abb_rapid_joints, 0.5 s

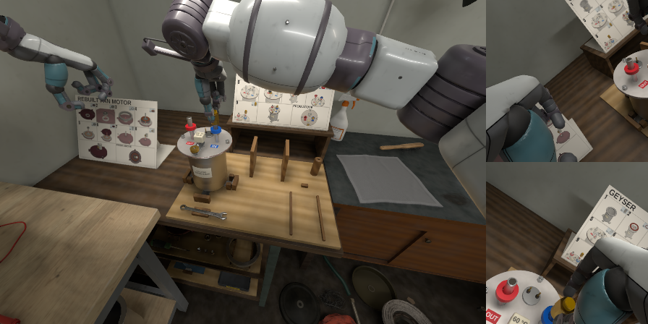R joints 126 9 -81 94 60 -96 83, 730 202 330, 1 0 -100, 100 -2 1, 14, tips 23 36 153, 24 84 154, 9 55 87. L joints 150 88 -98 110 91 -74 12, 629 511 372, 0 1 -100, -98 20 0, 24, tips 24 -27 133, 25 -89 135, 9 -55 93. Torso joints 411. Base. Head 11 40. Camera 228 16 573, 76 14 -64, 19 -98 0
T_ROB_R: MoveAbsJ [126.0,8.8,-80.8,94.3,59.9,-96.3,82.6], vmax, fine, tool0;
T_ROB_R: g_MoveTo 13.6;
T_ROB_R: Set_thumb [22.5,35.7,153.2];
T_ROB_R: Set_index [24.1,84.1,154.4];
T_ROB_R: Set_middle [8.8,55.4,86.9];
T_ROB_L: MoveAbsJ [149.8,87.6,-98.4,110.0,91.0,-74.1,12.0], vmax, fine, tool0;
T_ROB_L: g_MoveTo 24.1;
T_ROB_L: Set_thumb [24.3,-27.2,133.4];
T_ROB_L: Set_index [25.2,-88.9,135.1];
T_ROB_L: Set_middle [8.9,-54.6,93.0];
Set_torso [411.1];
Set_base [0.0,0.0,0.0];
Set_head [10.8,39.7];

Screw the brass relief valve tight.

T_ROB_R: g_MoveTo 0.0;
T_ROB_R: Set_thumb [7.8,50.0,152.5];
T_ROB_R: Set_index [38.2,69.8,153.2];
T_ROB_R: Set_middle [8.8,55.4,86.6];
T_ROB_L: g_MoveTo 24.4;
T_ROB_L: Set_thumb [24.7,-26.9,132.8];
T_ROB_L: Set_index [25.2,-88.8,135.0];
T_ROB_L: Set_middle [8.9,-54.6,92.6];
